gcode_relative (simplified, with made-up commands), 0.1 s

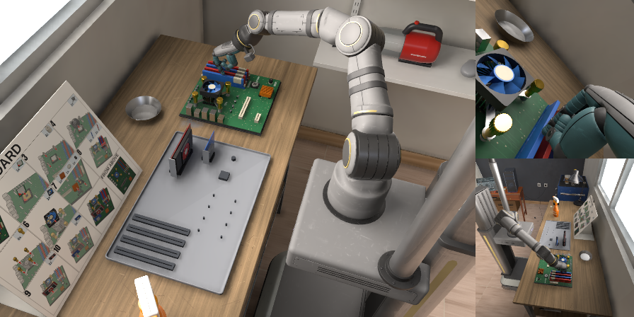R 512 -338 61, 1 0 -100, 100 1 1, 0, tips 18 37 67, 15 38 103, 5 37 63. Base. Camera 153 697 926, 18 -63 -76, -95 -31 3

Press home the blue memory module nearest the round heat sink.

G91 G1 X0.5 Y0.1 Z0.8
